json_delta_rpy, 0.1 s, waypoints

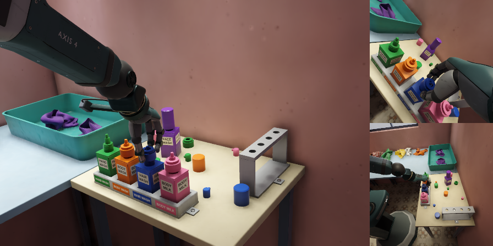R 511 156 924, 0 2 -100, 96 26 1, 39, tips 16 19 124, 24 72 125, 6 74 125. Base. Camera 7 -395 1269, 71 61 -35, 63 -78 -7

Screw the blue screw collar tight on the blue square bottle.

{"arm": {"position": {"x": -1.8, "y": 0.5, "z": -0.1}, "rotation": {"roll": -14.4, "pitch": -4.1, "yaw": 21.4}, "thumb": {"thumb_x": 0.0, "thumb_y": 0.3, "thumb_z": 0.0}, "index": {"index_x": 0.0, "index_y": 1.5, "index_z": 0.0}, "middle": {"middle_x": 0.0, "middle_y": 0.6, "middle_z": 0.0}}, "base": {"forward": 0.1, "left": 0.0, "turn_left": 0.0}}
